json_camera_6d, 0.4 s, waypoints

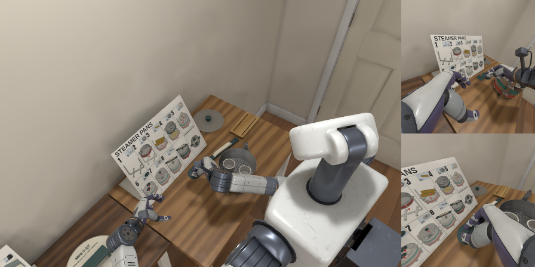R -25 156 1313, -60 37 71, 28 -73 62, 2, tips 15 33 124, 16 56 126, 6 44 66, -10 42 59, -21 41 53. L -133 269 1132, 71 17 68, 41 68 -60, 65, tips 14 -7 124, 24 -86 125, 6 -86 125, -10 -41 66, -21 -39 60. Base. Camera 1233, -3 -65 -76
{"right": {"position": [-0.025, 0.156, 1.313], "rotation": [-0.751, -0.568, -0.336, 0.278, -0.734, 0.620], "gripper": 0.002, "thumb": [0.015, 0.033, 0.124], "index": [0.016, 0.056, 0.126], "middle": [0.006, 0.044, 0.066], "ring": [-0.010, 0.042, 0.059], "little": [-0.021, 0.041, 0.053]}, "left": {"position": [-0.133, 0.269, 1.132], "rotation": [0.565, -0.710, -0.419, 0.414, 0.684, -0.601], "gripper": 0.065, "thumb": [0.014, -0.007, 0.124], "index": [0.024, -0.086, 0.125], "middle": [0.006, -0.086, 0.125], "ring": [-0.010, -0.041, 0.066], "little": [-0.021, -0.039, 0.060]}, "base": [0.000, 0.000, 0.000]}

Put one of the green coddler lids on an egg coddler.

{"right": {"position": [0.056, 0.110, 1.309], "rotation": [-0.761, -0.540, -0.360, 0.228, -0.742, 0.630], "gripper": 0.000, "thumb": [0.016, 0.044, 0.121], "index": [0.018, 0.044, 0.122], "middle": [0.006, 0.044, 0.064], "ring": [-0.010, 0.043, 0.056], "little": [-0.021, 0.042, 0.051]}, "left": {"position": [-0.132, 0.269, 1.132], "rotation": [0.566, -0.710, -0.418, 0.414, 0.684, -0.601], "gripper": 0.065, "thumb": [0.015, -0.006, 0.124], "index": [0.024, -0.087, 0.125], "middle": [0.006, -0.087, 0.125], "ring": [-0.010, -0.041, 0.065], "little": [-0.021, -0.039, 0.060]}, "base": [0.000, 0.000, 0.000]}
